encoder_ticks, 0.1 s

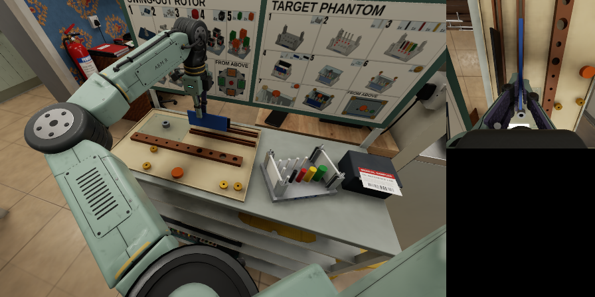R joints -28 104 77 86 -103 -104 69, 747 -158 977, 0 0 -100, -76 65 0, 5. Torso joints 618. Base. Head -23 47. Camera 230 -31 1347, 63 -27 -73, -39 -92 0
1734,3232,2925,3024,871,870,2834,5,618,0,0,2048,1787,2583

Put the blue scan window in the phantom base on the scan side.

1746,3283,2891,3004,823,831,2804,0,618,0,0,2048,1787,2583
